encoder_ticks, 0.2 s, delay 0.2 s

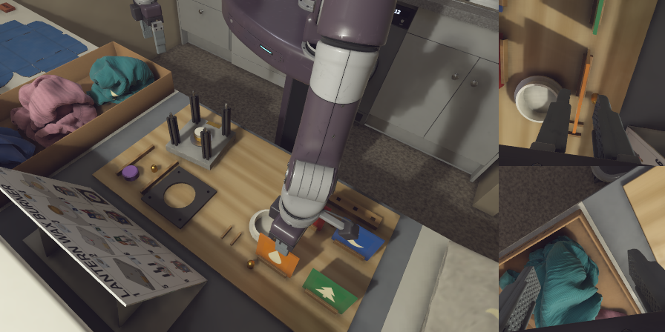R joints 22 17 33 121 0 10 -21, 313 -287 206, 0 0 -100, 0 100 0, 94. L joints 42 46 17 97 0 22 -112, 355 454 150, -1 -1 -100, 94 34 -2, 26. Torso joints 818. Base. Camera 595 617 720, -39 -50 -78, -83 56 6
2293,2238,2419,3420,2047,2163,1804,94,2525,2567,2238,3149,2051,2297,773,26,818,0,0,2048

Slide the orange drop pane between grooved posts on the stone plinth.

2292,2238,2419,3420,2043,2163,1809,94,2531,2584,2235,3130,2040,2296,779,26,818,0,0,2048
